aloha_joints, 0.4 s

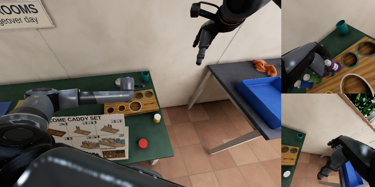R joints 77 58 -40 103 -114 97 -127, 550 -84 497, 0 0 -100, 100 0 0, 96, tips 17 -13 122, 29 106 123, 6 107 125, -18 107 121. L joints 37 54 -68 99 19 -68 96, 594 238 100, -1 0 -100, -89 -46 0, 48, tips 17 -14 124, 26 -79 125, 6 -79 125, -13 -40 66. Torso joints 804. Base. Head 16 52. Camera 123 21 732, 59 17 -79, 28 -96 0
[0.654, 0.946, -1.190, 1.722, 0.330, -1.193, 1.675, 0.50, 0.017, -0.014, 0.124, 0.026, -0.079, 0.125, 0.006, -0.079, 0.125, -0.013, -0.040, 0.066, 1.339, 1.008, -0.707, 1.795, -1.994, 1.686, -2.215, 1.00, 0.017, -0.013, 0.122, 0.029, 0.106, 0.123, 0.006, 0.107, 0.125, -0.018, 0.107, 0.121, 0.804, 0.000, 0.000, 0.000, 0.282, 0.907]

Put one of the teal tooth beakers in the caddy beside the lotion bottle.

[0.692, 1.043, -1.146, 1.855, 0.420, -1.264, 1.642, 0.51, 0.017, -0.015, 0.124, 0.027, -0.079, 0.125, 0.006, -0.080, 0.125, -0.013, -0.041, 0.066, 1.341, 1.008, -0.706, 1.795, -1.994, 1.688, -2.215, 1.00, 0.017, -0.013, 0.122, 0.029, 0.106, 0.124, 0.006, 0.107, 0.125, -0.018, 0.107, 0.121, 0.803, 0.000, 0.000, 0.000, 0.282, 0.907]
